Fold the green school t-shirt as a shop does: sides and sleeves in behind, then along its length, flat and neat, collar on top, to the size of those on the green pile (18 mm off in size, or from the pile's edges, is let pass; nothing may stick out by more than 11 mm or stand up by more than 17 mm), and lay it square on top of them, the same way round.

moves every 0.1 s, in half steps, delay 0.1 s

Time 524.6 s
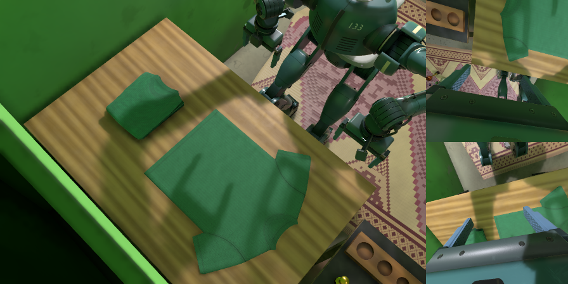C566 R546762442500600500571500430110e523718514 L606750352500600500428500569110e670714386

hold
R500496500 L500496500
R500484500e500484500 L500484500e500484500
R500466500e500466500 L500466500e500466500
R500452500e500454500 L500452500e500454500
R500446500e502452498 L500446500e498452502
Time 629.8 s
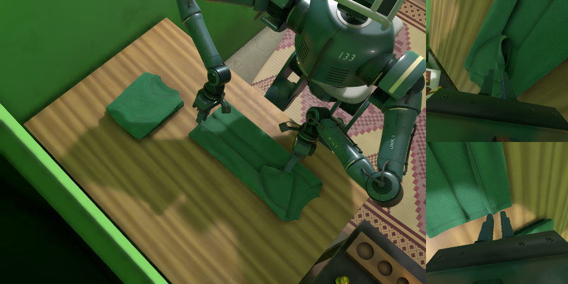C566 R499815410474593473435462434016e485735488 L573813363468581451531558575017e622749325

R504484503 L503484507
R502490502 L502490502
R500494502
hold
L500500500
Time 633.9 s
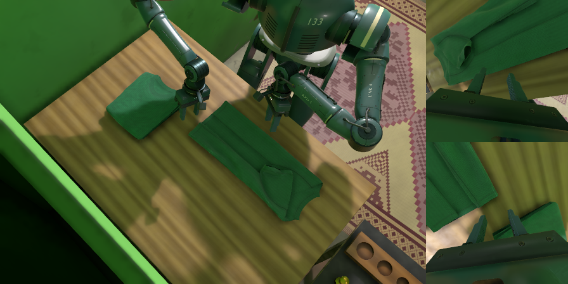C566 R488809411488597478414478453046e452734481 L559804400490593463479534592047e616751366

R505498491502534486500 L474496526517480505500e477494503
R505498491502536486500 L471496528519480505500e479506507
R508500489502534486500 L471498528519478505500
R508500489502534488500 L471500528516480504500
R506500489502536488500 L469500530514482502500
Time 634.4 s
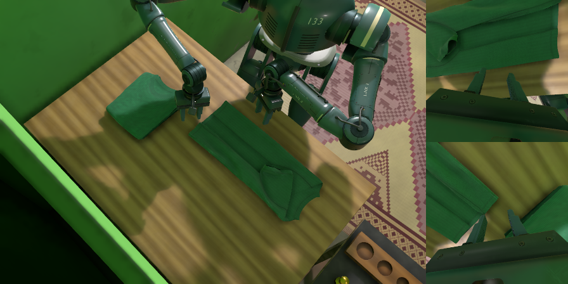C566 R490808408494598483402491482046e453735479 L551803407492597478460517590047e610751368

R505500491502536490500e504500488 L467502529510484500500
R505502491503534492500e504498484 L467504527507484497500
R506504489505534493500e505502481 L467508527507486497500
R504506488505534493500e504506484 L465510527507486497500
R504508490505534493500e502506484 L463512527507486497500
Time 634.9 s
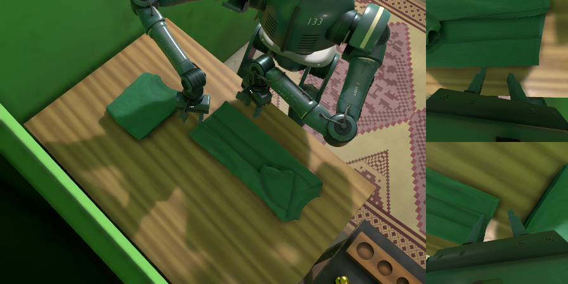C566 R491809405497599487401499514046e454736475 L543805415496599485448511585047e600754372

R505508491503532492500e504504484 L463514527505488497500
R505508491503532492500 L466514525505488497500
R504510490505530495500 L466516525505488497500
R502510490505530495500 L466516523506488499500
R503510492503528494500 L466518521506488499500
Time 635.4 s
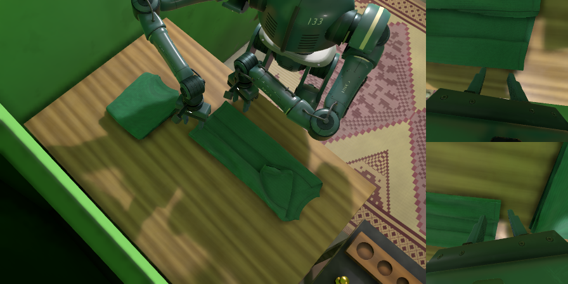C566 R492811403500600492409504542046e455737471 L533808421501599489438509578047e589758378

R503510492503526494500 L468518521504490499500
R503510492503524494500 L470518522505490497500
R503510492503524494500 L471516518505490497500
R503510492503522496500 L473516516502492498500
R501510494503518496500 L476514514502494498500
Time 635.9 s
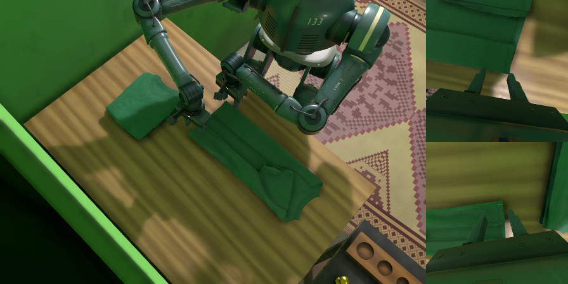C566 R493814401504600494422507563046e456739468 L525813426504600494431508572047e582761384

R501508496503516496500 L480512513502494498500
L489508508502496500500
R500500498
R500500498500500500500 L500500500
R500500500
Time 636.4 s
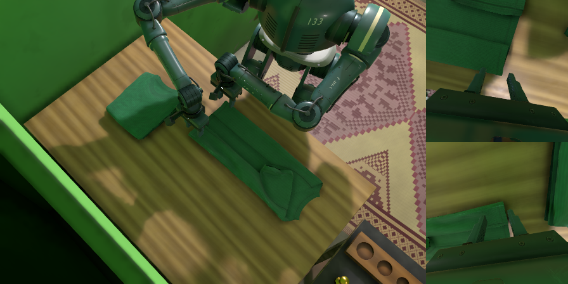C566 R493815400505600495428507569046e457741467 L522815429505600495429507570047e579763388

hold
R502506500 L500504500
R502510500 L500510498
R502516500 L500516498
R500518498 L500518498
R502518498 L500518498
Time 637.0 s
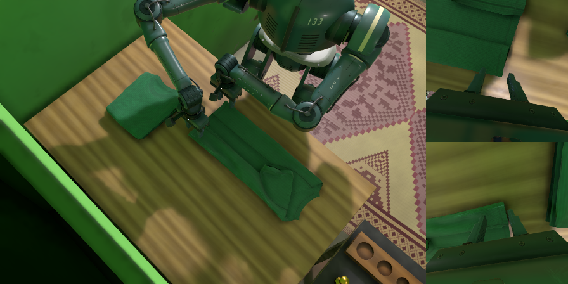C566 R494817400505600495429507570046e457742467 L522817429505600495429507570047e579764388

R502518498 L500520498
R502520500 L500520498
R500522500 L500520498
R502520500502500502500 L500520498
R502518498 L500518498502500500500
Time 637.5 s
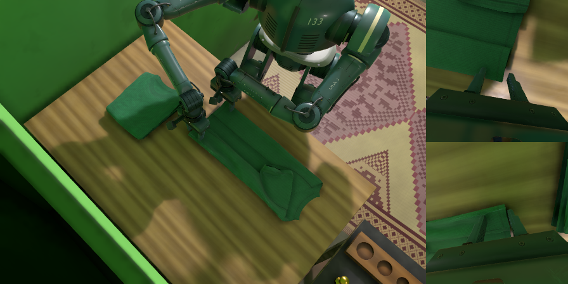C566 R494822400505600495429507570046e457744466 L522822428505600495429507570047e580766388

R502516498 L502516498
R500512500 L500512498
R500508500 L500508500
hold
hold
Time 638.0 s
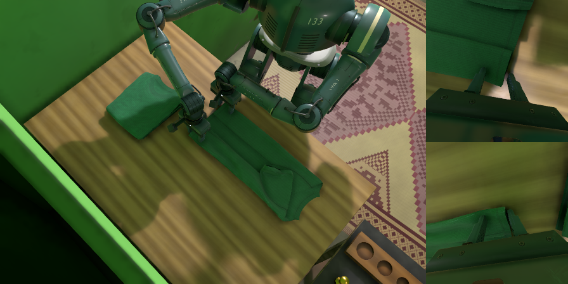C566 R494826399504600496428506570046e458746465 L522826428505600496429506570047e581768388

R500504502500500500495 L500502500500500502495
hold
hold
hold
R498504502502500500495 L500504500500500500494
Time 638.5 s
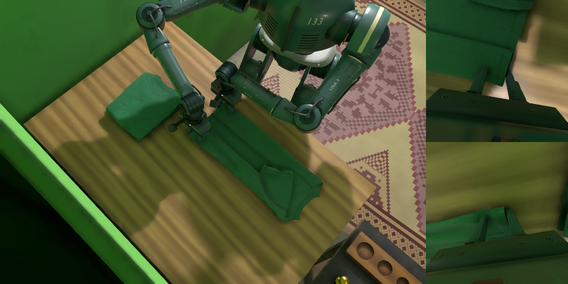C566 R495826399505600495428507569041e458746465 L522826428504600495429506570042e581768388

hold
hold
hold
R498504502502500500496 L498504500502500500496
hold
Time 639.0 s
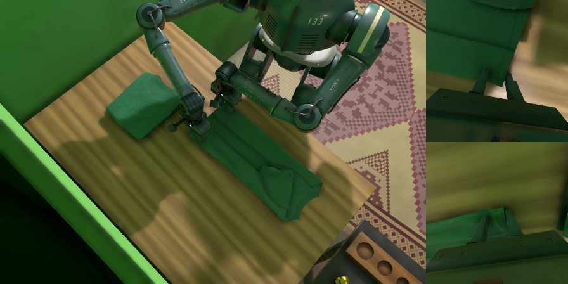C566 R495825399505600495428507569033e458746465 L522826428504600495429507570033e581768388

hold
R500506502500500502495 L500504502500500500495
hold
hold
R497506504
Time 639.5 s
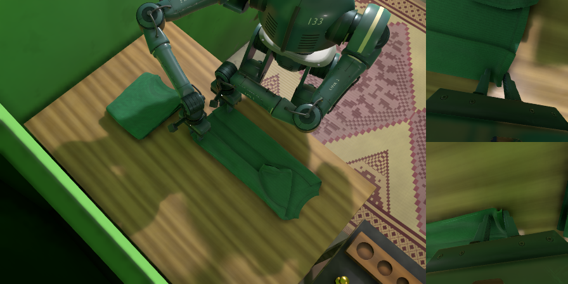C566 R495825399504600495428507569028e458746465 L522826428505600495429507570028e581768388

R497506504502500500495 L500504500502500500496
Le501496496
hold
L498504502
hold
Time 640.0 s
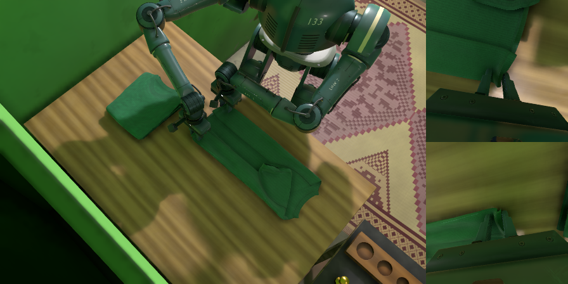C566 R495825399505600495428507569023e458746465 L522826428505600496429507570024e581767388

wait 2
R497506504502502500496 L500506500500500502495
R497506504502502500490 L500506500500500502490
R498506502502500500500 L500506502
R498508502502500500496 L498508502502500500496
hold
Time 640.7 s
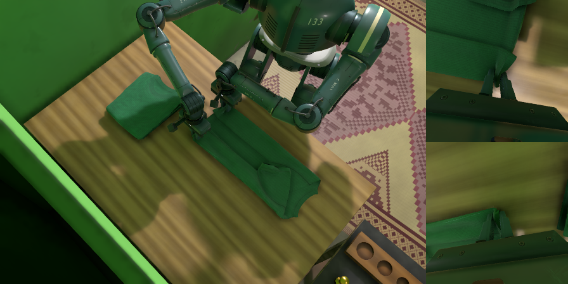C566 R495825399505600495429507570014e458746465 L522826427504600495429507570015e581767388

R497508504502500500496 L500506502502500500495
hold
L500508502
hold
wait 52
R500498500e501488496 L502498500
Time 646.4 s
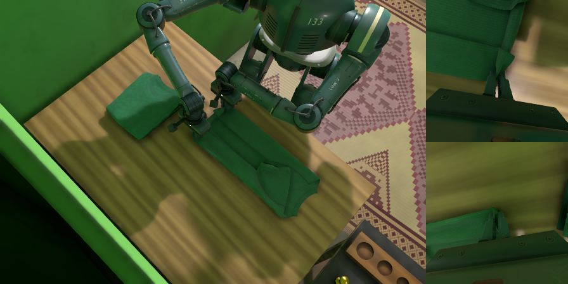C566 R495825399505600495429507570007e458746465 L522826428504600495429506570007e581767388

R502488500e501488496 L504488499
R505478497502500502500e501488496 L505478497
R505472495e501488496 L507472495
R507468491e504484490 L507468493
R507468493 L507468491
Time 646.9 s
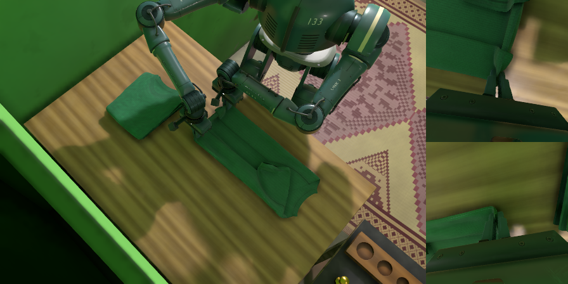C566 R495821399504600496429506570006e458743464 L523821427504600496429506570006e582765386

R509466491 L509468491502500500500
R512468490502500500500 L512468490
R514466486502500502500 L512466488502500502500
R515466484502500502500 L514466486
R517464484502500502500 L517464484502500502500
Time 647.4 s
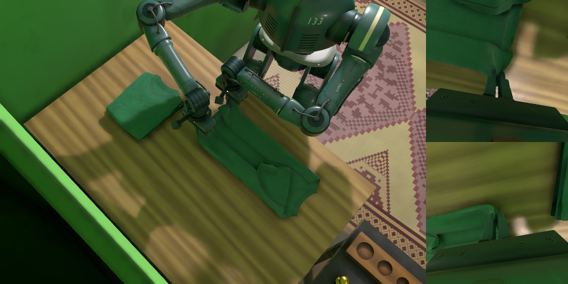C566 R498812396503600497429504570006e459739461 L526812424503600497429504570006e584762383

R519464483 L519464483
R519464481502500502500 L521466479502500502500
R521466479 L524466477
R524466477504500503500 L524464477502500500500
R524466477 L524466477502500500500e526468476
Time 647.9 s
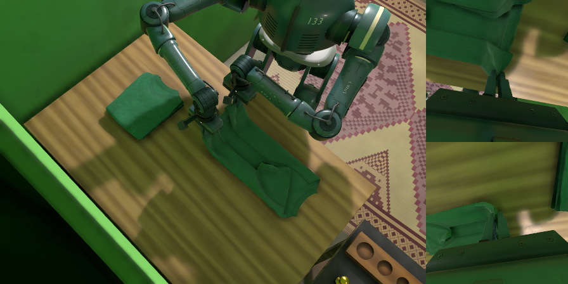C566 R504802391501600498428502570006e463735455 L532802419501600498429502570006e590758377

R524464475502500502500 L524466475504500503500e531456472
R524466475502500502500 L524466475e532462475
R524468477504500503500 L524466477504500503500
R526468478504500503500 L524468475504500503500
R526468476504500503500 L524470475504500503500
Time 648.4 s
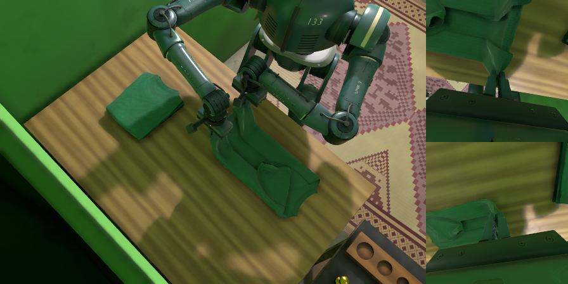C566 R510793384499600501429498570006e469731448 L538793413499600501429498570006e598750371

R526470476504500503500 L526470476504500503500
R524470475503500505500 L526470476504500503500
R524472475 L524472475502500502500
R526474476502498502500 L524476475502500502500
R526476476504498503500 L524478473504500503500
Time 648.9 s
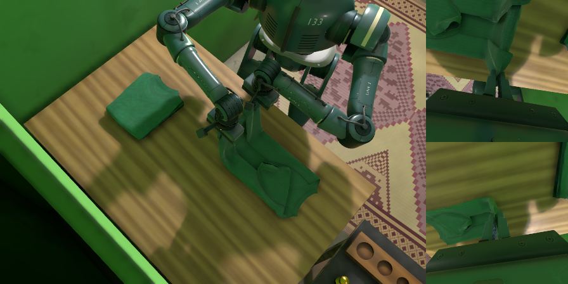C566 R517785378496600504429495570006e477727440 L544785406496600504429495570006e608747367

R526478476503500505500 L526480476504500503500
R524482475503500505500 L526480476503500505500
R524484477 L524482477
R523484479504500503500 L521484479504500503500
R521484479 L521486479
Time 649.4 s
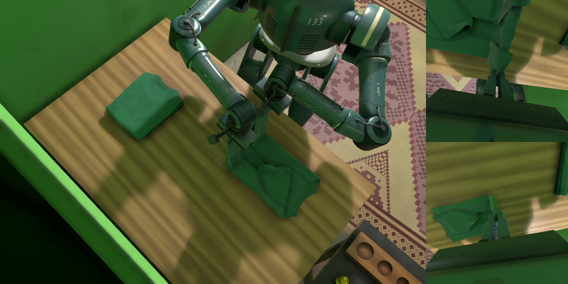C566 R523780372493600507428491569006e487724433 L551780400493600507429490570006e619746365

R519486479501500504500 L521486479504500503500
R519488479501500504500 L519488479
R519490481 L517490482502500502500
R517492484502500502500 L517492484502500502500
R514494488 L514492486
